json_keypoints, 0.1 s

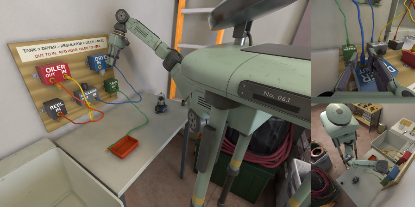R 791 142 357, 2 39 -92, -30 88 37, 27. Base. Camera -76 476 577, 70 -52 -49, -60 -80 -1
{"arm": {"points": [789.4, 94.8, 467.7, 798.5, 121.1, 348.6, 784.1, 162.7, 366.1]}, "base": [0.0, 0.0, 0.000]}

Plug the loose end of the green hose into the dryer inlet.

{"arm": {"points": [762.9, 88.1, 486.7, 770.3, 117.0, 368.1, 756.3, 158.3, 386.7]}, "base": [0.2, 0.1, 0.000]}
